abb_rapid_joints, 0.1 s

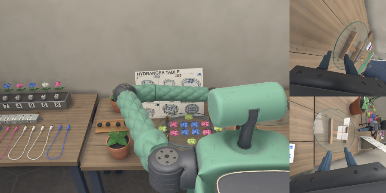R joints 92 57 -94 60 -47 99 -15, 862 -560 202, -22 64 -74, -25 69 68, 38. L joints 88 24 -102 104 73 -35 106, 743 -183 79, 21 -65 -73, 22 -70 68, 39. Torso joints 588. Camera -555 257 1168, 80 5 -59, 1 -100 -7
T_ROB_R: MoveAbsJ [91.7,56.9,-94.5,59.6,-46.8,98.9,-14.7], vmax, fine, tool0;
T_ROB_R: g_MoveTo 37.8;
T_ROB_L: MoveAbsJ [87.6,24.1,-102.4,104.5,72.9,-35.4,105.7], vmax, fine, tool0;
T_ROB_L: g_MoveTo 39.1;
Set_torso [588.3];

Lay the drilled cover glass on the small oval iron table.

T_ROB_R: MoveAbsJ [88.8,56.2,-94.3,57.4,-46.9,97.3,-16.1], vmax, fine, tool0;
T_ROB_L: MoveAbsJ [87.7,24.1,-102.4,104.5,73.0,-35.4,105.7], vmax, fine, tool0;
